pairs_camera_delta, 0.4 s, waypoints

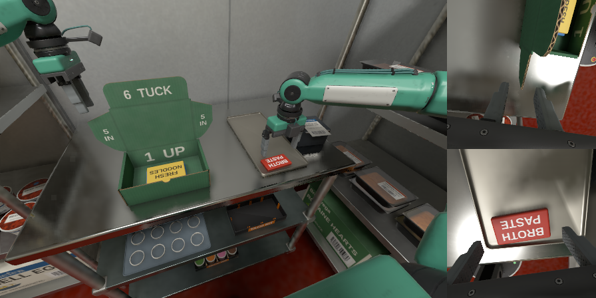R 189 -2 610, -1 77 64, 93 -22 28, 110. L -367 -116 476, 8 79 60, 28 56 -78, 36. Base. Head -18 40. Camera 467, 0 -76 -65

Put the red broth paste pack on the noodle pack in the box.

R: position x=-1 y=+47 z=+35 rotation rx=+0.7 ry=+0.0 rz=+0.0 grip=+1 | L: position x=+0 y=+0 z=+0 | base forward=+0 left=+0 turn_left=+0.0
